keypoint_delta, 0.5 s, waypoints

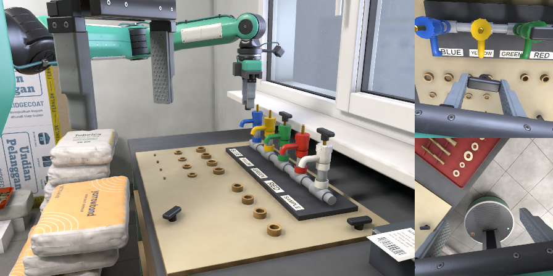R -74 59 327, 0 100 0, -41 0 -91, 110. L 114 191 1011, -2 100 -1, 13 0 -99, 49. Base. Camera 403, 0 28 96, 100 2 0

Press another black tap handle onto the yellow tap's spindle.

R500500500500500500500500500 L565489522510501514496500491 B500500500
